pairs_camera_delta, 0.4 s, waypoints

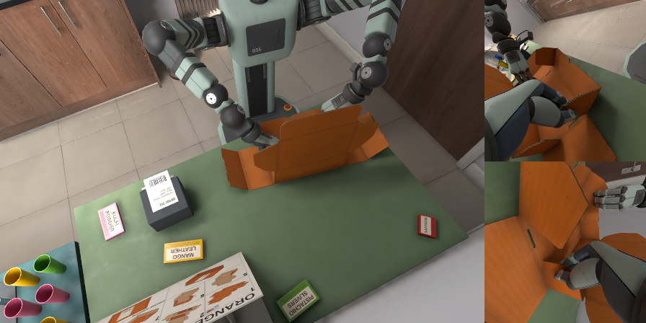R 91 4 901, 15 88 45, 97 -22 12, 0, tips 12 34 104, 17 43 106, 4 43 105, -10 41 102. L 282 -139 940, 14 42 89, 95 -30 -1, 0, tips 14 -32 105, 17 -42 105, 3 -42 104, -10 -41 102. Base. Camera 821, -9 -51 -86

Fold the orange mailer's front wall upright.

R: position x=-1 y=+5 z=+8 rotation rx=+0.8 ry=-0.5 rz=+0.3 thumb thumb_x=+8 thumb_y=+38 thumb_z=-26 index index_x=-2 index_y=-26 index_z=-16 middle middle_x=+1 middle_y=-13 middle_z=-8 ring ring_x=+1 ring_y=-3 ring_z=-1 | L: position x=+11 y=+45 z=+10 rotation rx=+4.9 ry=-1.2 rz=+0.1 thumb thumb_x=+3 thumb_y=-27 thumb_z=-14 index index_x=+0 index_y=+14 index_z=-7 middle middle_x=+1 middle_y=+6 middle_z=-4 ring ring_x=+0 ring_y=+3 ring_z=-1 | base forward=+0 left=+0 turn_left=+0.0
